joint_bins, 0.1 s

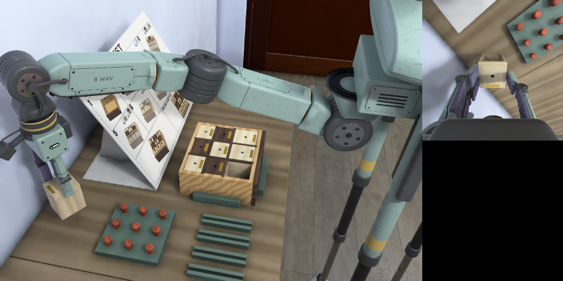R joints -6 109 -84 43 -81 108 -4, 800 313 128, 0 0 -100, -82 57 0, 51. Torso joints 580. Base. Camera 383 802 720, 16 -74 -65, -98 -21 0

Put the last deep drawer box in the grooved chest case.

136 128 132 144 131 128 126 87 128 128 128 128
